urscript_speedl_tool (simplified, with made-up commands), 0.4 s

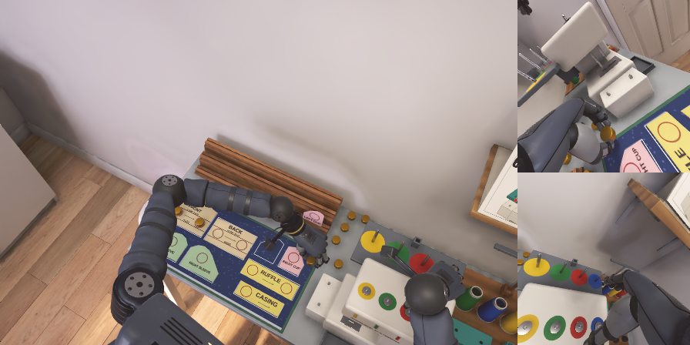R 361 977 327, 0 100 0, 80 0 61, 96, tips 15 -12 123, 21 106 124, 4 106 125, -13 107 122, -28 104 102. L 137 1256 511, 7 100 -4, -86 8 51, 21, tips 15 -28 124, 24 -64 125, 7 -63 125, -10 -40 57, -21 -41 52. Camera 2085, -2 83 55, 100 2 0

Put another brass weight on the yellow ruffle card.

right: speedl(in_tool([0.000, 0.000, 0.000, 0.00, 0.00, 0.00]), a=5)
right: rq_move(0)
right: set_thumb([0.000, 0.000, 0.000])
right: set_index([0.000, 0.000, 0.000])
right: set_middle([0.000, 0.000, 0.000])
right: set_ring([0.000, 0.000, 0.000])
right: set_little([0.000, 0.000, 0.000])
left: speedl(in_tool([0.187, 0.060, 0.046, -0.09, 0.03, 0.48]), a=5)
left: rq_move(239)
left: set_thumb([0.000, 0.000, 0.000])
left: set_index([0.000, 0.000, 0.000])
left: set_middle([0.000, 0.000, 0.000])
left: set_ring([0.001, -0.004, -0.001])
left: set_little([0.000, 0.000, 0.000])
